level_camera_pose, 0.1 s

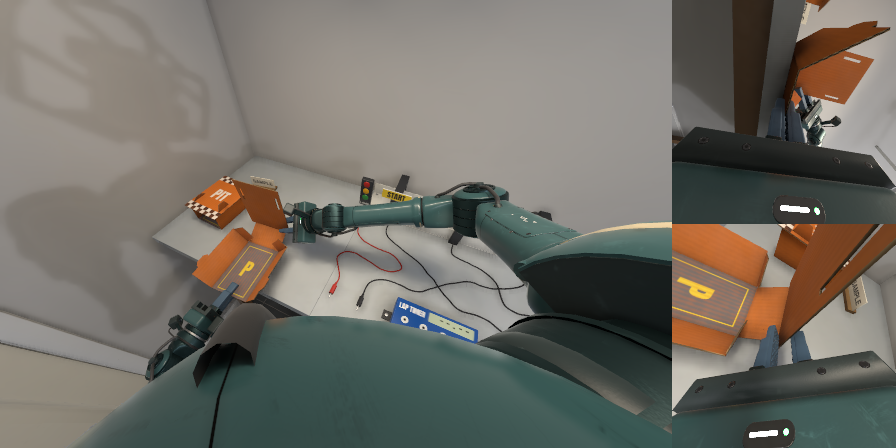R -159 524 446, -75 56 36, 1 -53 85, 17. L -284 586 273, 43 1 90, 1 -100 0, 1. Base. Camera 589, 0 75 66, 100 0 0
R460631362425556536501447585017 L429646318543501590501400500001 B500500500

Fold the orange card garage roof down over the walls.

R461634362427555539495438578016 L429646318543501590501400500000
